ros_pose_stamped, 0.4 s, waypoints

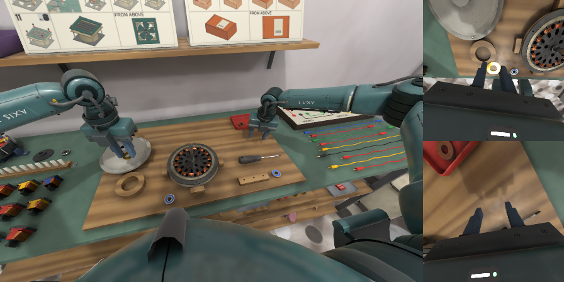R 534 -329 75, 15 -4 -99, -42 -91 -2, 50. L 447 179 182, 0 0 -100, -20 -98 0, 28. Base. Camera 109 -18 517, 70 -16 -70, -22 -98 0
right_pose: {position: {x: 0.5345, y: -0.3295, z: 0.0754}, orientation: {x: 0.973, y: -0.216, z: 0.078, w: 0.005}}
right_gripper: {position: 0.0500}
left_pose: {position: {x: 0.4466, y: 0.1790, z: 0.1822}, orientation: {x: -0.995, y: 0.103, z: 0.000, w: 0.001}}
left_gripper: {position: 0.0283}
base: {forward: 0.0000, left: 0.0000, turn_left: 0.000}

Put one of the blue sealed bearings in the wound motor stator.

right_pose: {position: {x: 0.3730, y: -0.3394, z: 0.0775}, orientation: {x: 0.930, y: -0.369, z: 0.005, w: 0.000}}
left_pose: {position: {x: 0.4466, y: 0.1790, z: 0.1823}, orientation: {x: -0.995, y: 0.103, z: -0.001, w: 0.002}}
left_gripper: {position: 0.0198}
